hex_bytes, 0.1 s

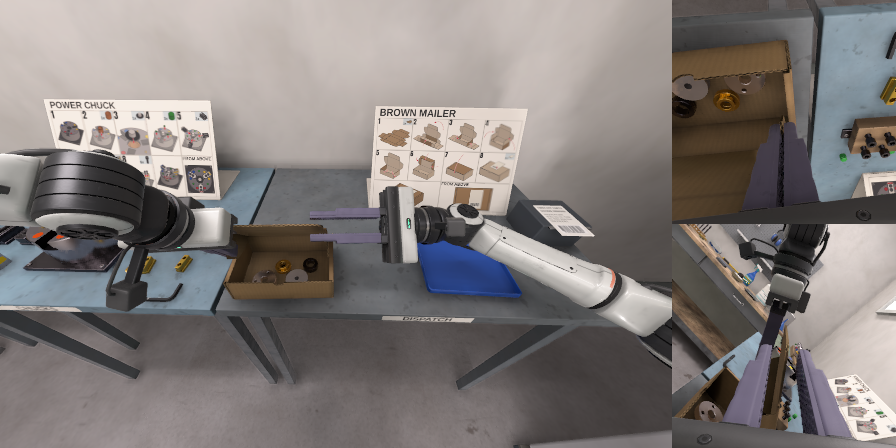R -32 263 274, -99 -7 -9, -3 -64 77, 26. L -211 340 288, 0 87 50, -100 2 -5, 2. Base. Head -5 43. Camera 457, 0 68 73, 100 0 0

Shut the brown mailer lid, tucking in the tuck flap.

7FB80480D800800800DE2800800800800800800FA4800800800800800
